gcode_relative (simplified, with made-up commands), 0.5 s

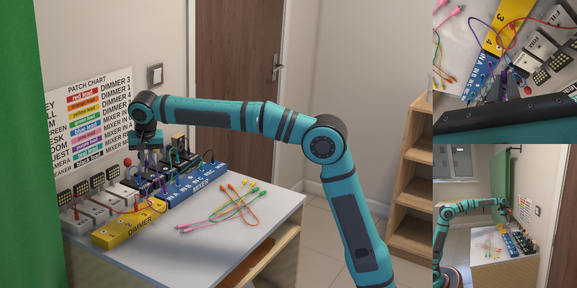R 700 484 182, 23 -10 -97, 39 92 0, 12. Camera -710 1126 949, 76 -50 -41, -54 -84 2

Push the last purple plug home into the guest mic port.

G91 G1 X43.0 Y-41.9 Z5.1 A-3.3 B-9.9 C18.5 S0.0
